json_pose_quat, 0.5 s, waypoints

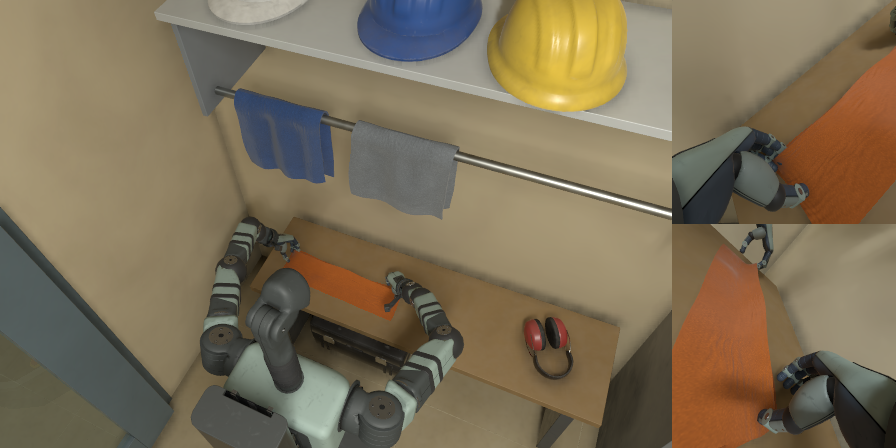R 614 -30 468, 10 11 -99, 69 71 14, 39, tips 12 13 105, 18 65 105, 3 65 105, -11 65 102. L 598 356 478, -22 -31 -92, -97 17 17, 36, tips 12 -15 104, 18 -63 105, 3 -64 105, -11 -63 102. Camera -287 -379 2149, 51 31 -80, 43 -90 -8
{"right": {"position": [0.614, -0.030, 0.468], "rotation": [0.024, 0.377, 0.923, 0.068], "gripper": 0.039, "thumb": [0.012, 0.013, 0.105], "index": [0.018, 0.065, 0.105], "middle": [0.003, 0.065, 0.105], "ring": [-0.011, 0.065, 0.102]}, "left": {"position": [0.598, 0.356, 0.478], "rotation": [0.188, 0.641, -0.743, 0.048], "gripper": 0.036, "thumb": [0.012, -0.015, 0.104], "index": [0.018, -0.063, 0.105], "middle": [0.003, -0.064, 0.105], "ring": [-0.011, -0.063, 0.102]}}

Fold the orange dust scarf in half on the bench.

{"right": {"position": [0.613, -0.033, 0.465], "rotation": [0.024, 0.377, 0.923, 0.065], "gripper": 0.046, "thumb": [0.009, 0.006, 0.104], "middle": [0.003, 0.064, 0.105]}, "left": {"position": [0.599, 0.354, 0.467], "rotation": [0.080, 0.631, -0.759, 0.137], "gripper": 0.033, "index": [0.018, -0.062, 0.105], "middle": [0.002, -0.060, 0.103], "ring": [-0.011, -0.067, 0.103]}}
